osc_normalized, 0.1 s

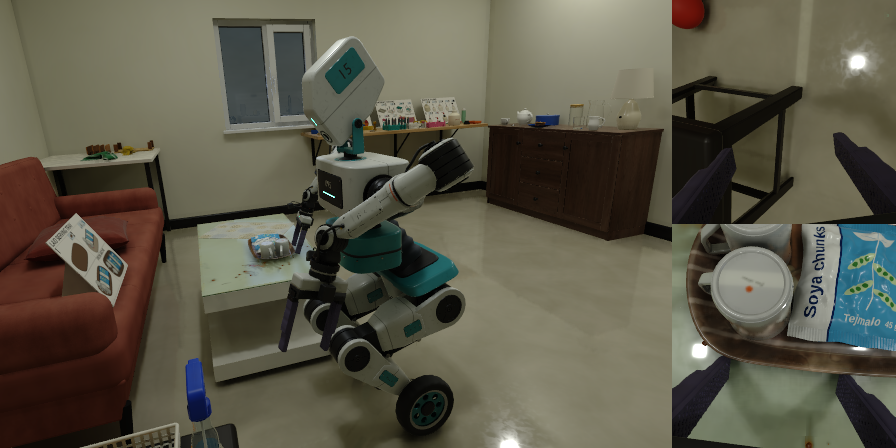R 90 -650 19, 34 -4 -94, -13 -99 0, 110. L 364 363 144, 34 6 -94, -92 -17 -34, 102. Base. Camera 590 1184 685, -35 -89 -28, -93 38 -5

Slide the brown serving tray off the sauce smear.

[0.059, -0.024, 0.002, 0.000, 0.000, 0.000, -0.72, 0.000, 0.000, 0.000, 0.000, 0.000, 0.000, -0.60, 0.000, 0.000, 0.000]
